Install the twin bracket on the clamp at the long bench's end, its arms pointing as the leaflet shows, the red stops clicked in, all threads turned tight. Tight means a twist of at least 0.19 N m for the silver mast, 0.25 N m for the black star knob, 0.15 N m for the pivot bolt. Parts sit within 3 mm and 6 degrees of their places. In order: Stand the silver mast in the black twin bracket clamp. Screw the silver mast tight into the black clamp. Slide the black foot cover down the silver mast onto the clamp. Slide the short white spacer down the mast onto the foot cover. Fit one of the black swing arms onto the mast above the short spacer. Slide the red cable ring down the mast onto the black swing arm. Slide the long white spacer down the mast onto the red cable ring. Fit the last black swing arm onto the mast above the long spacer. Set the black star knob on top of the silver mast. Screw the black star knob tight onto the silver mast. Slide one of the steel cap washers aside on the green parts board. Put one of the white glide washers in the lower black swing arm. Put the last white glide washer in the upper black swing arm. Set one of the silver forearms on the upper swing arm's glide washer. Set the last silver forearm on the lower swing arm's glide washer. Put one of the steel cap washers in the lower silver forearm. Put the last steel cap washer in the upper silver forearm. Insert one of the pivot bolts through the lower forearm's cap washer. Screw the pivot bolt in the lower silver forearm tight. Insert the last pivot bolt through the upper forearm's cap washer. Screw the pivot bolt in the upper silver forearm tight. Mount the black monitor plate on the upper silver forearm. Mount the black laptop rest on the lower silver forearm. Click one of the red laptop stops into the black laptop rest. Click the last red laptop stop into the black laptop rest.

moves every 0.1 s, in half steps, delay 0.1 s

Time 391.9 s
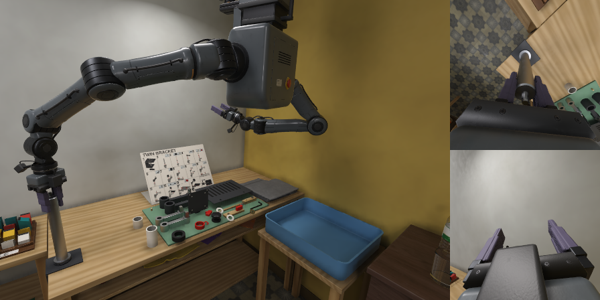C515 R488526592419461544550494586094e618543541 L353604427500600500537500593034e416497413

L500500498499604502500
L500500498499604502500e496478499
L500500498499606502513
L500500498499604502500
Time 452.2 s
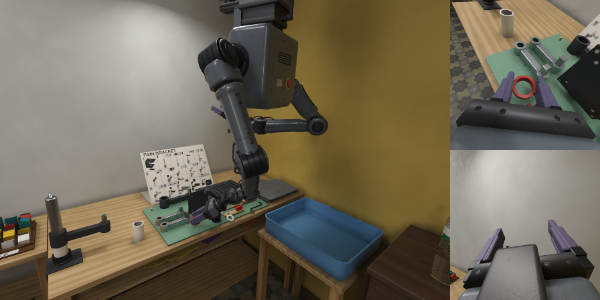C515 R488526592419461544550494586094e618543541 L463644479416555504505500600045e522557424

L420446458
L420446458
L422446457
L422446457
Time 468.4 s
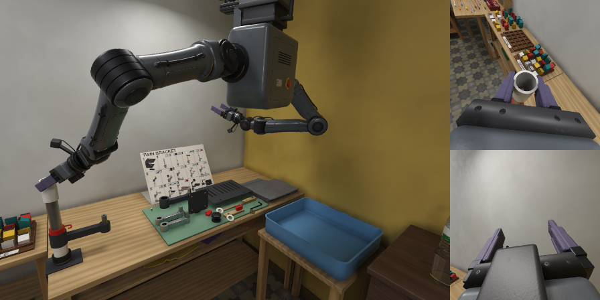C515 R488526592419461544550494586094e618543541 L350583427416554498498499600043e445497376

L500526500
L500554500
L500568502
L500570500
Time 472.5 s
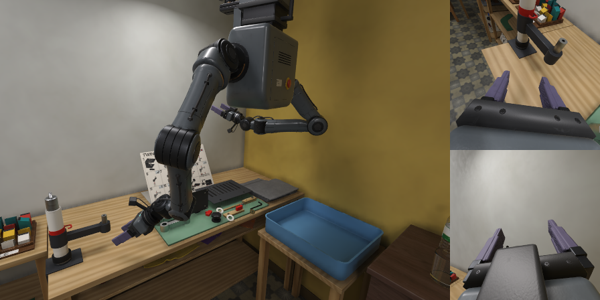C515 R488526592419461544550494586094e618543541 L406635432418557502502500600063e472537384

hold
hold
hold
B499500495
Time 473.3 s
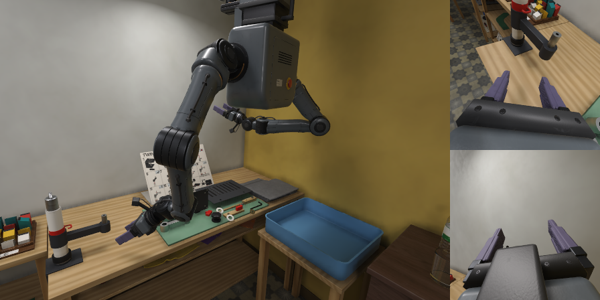C515 R493526593421461548554494584094e621543537 L406636436418557505506500600063e469537386

B489505449
B488505442
B486506435
L502502500 B485507430
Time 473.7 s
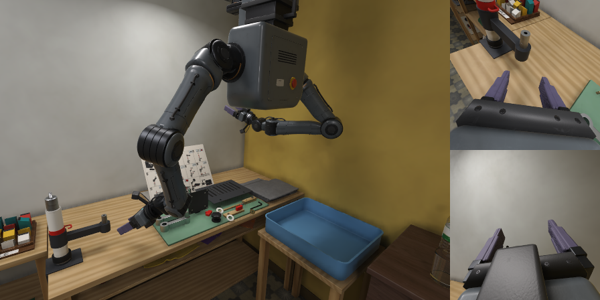C515 R515526593431461561568494573094e632543512 L402636455420557519524500597063e453538396

B484507426
B484507423
B483507421
B483508421
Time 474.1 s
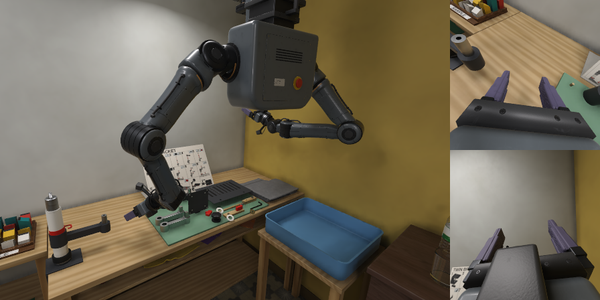C515 R540526590444461573581494558094e638543490 L401636476426557535543500590063e442538407

B483508422
B484507424
B484507427
B485506432
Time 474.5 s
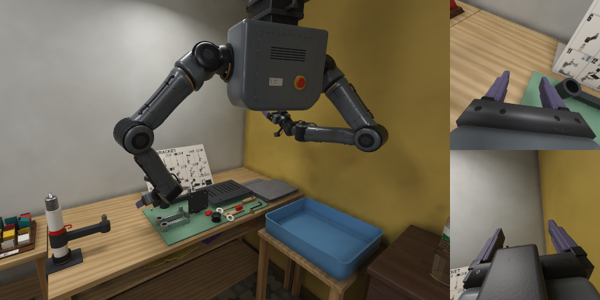C515 R568527579463461584593494537094e639543459 L406636502436557552563500578063e429538424

B487506438
B488505444
B490504452
B492503460
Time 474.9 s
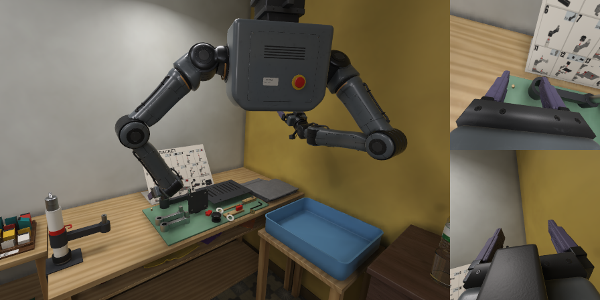C515 R588526565480461590598494519094e635543434 L414636521448557563577500564063e422538441

B493503470
B495502479
B498501489
hold
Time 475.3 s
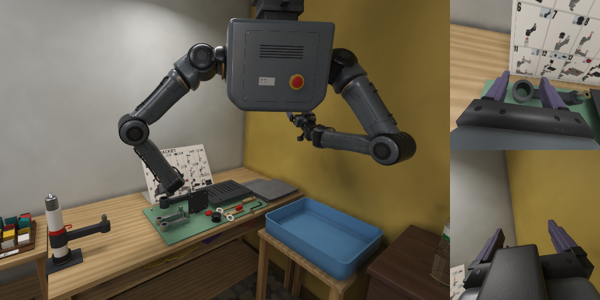C515 R597527557489461591599494509094e631543421 L420636530454557568583500556063e419538449

hold
hold
hold
hold
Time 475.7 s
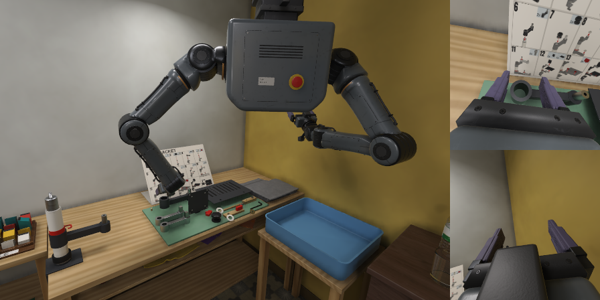C515 R597526557490461592599494508094e630543421 L420636531455557568583500555063e419538450

L499522496
L498544492
L501544496
L500532500
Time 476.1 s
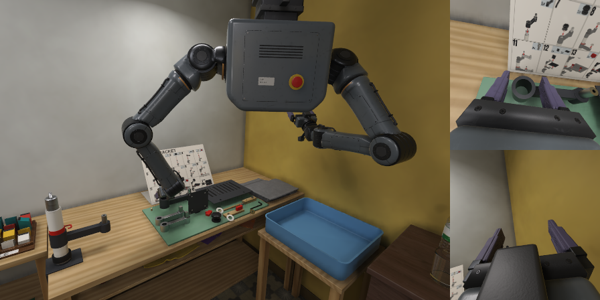C515 R597527557490461592599494508094e630543421 L420642530455557568583500555063e422540450

L498516500
hold
hold
hold
L500500500500500500460
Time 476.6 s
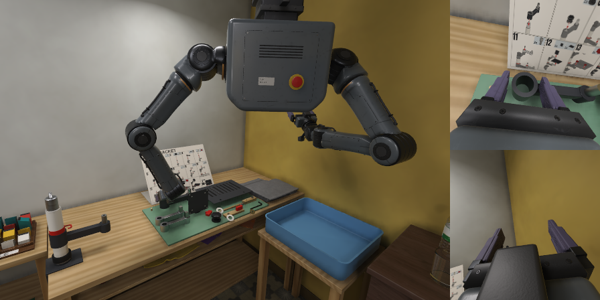C515 R597526557490461592599494508094e630543421 L420645530455557568583500555063e425543451

L500500500500500500460
L500500500500500500460
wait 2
L498500500500500500460
L498500500500500500490
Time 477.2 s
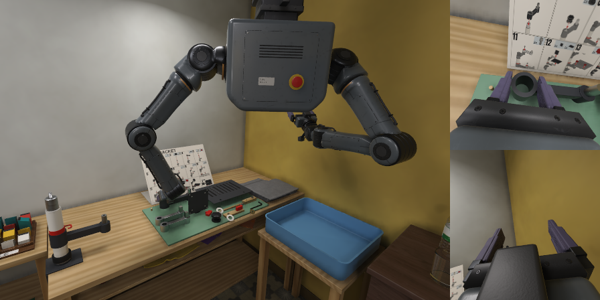C515 R597526557490461592599494508094e630543421 L420645530455557568583500555051e425543451

L498500500500500500490
L498500500500500500490
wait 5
L495474497
L490446492
L468430477
L447428460
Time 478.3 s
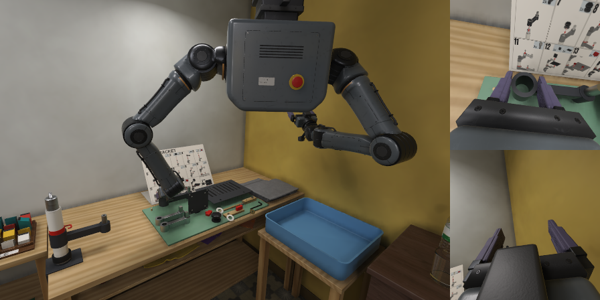C515 R597526557490461592599494508094e630543421 L419640529454558568583501555051e420539450

L434430448
L431434447
L429436445
L428436443
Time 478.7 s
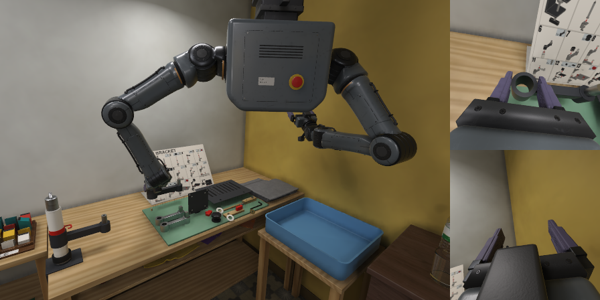C515 R597526557490461591599494508094e630543421 L404623517455558568583501555051e404515448

L428434443502496500500
L429436445502490500500
L429440445502478500500
L429444445500468500500
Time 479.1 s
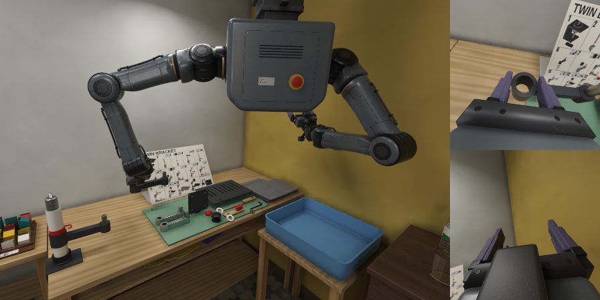C515 R597526557490461591599494508094e630543421 L390611506453558567582500558051e398501452

L431446447500464500500
L431448447502462500500
L433450446502462500500
L433450444500462500500e495440557
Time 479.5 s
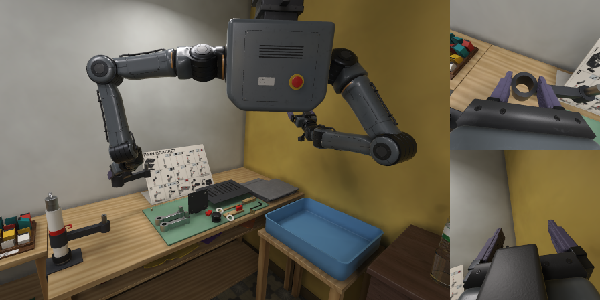C515 R597526557490461592599494508094e630543421 L373598493435558550561500579051e394485466

L431452445500462500500e498434560
L429452445502462500500
L429454445502462500500
L429454445502460500500
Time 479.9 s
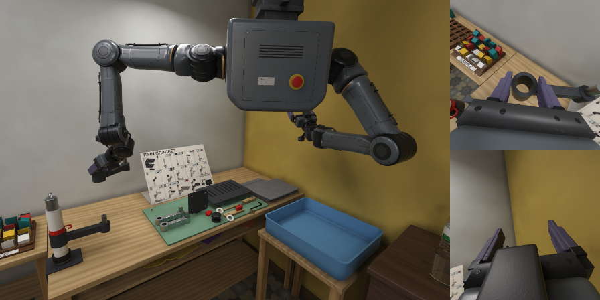C515 R597526557490461592599494508094e630543421 L360589482425558532540500592051e394474476

L428454442500460500500
L429456439500462502500
L434456434500462502500
L443460427502460500500
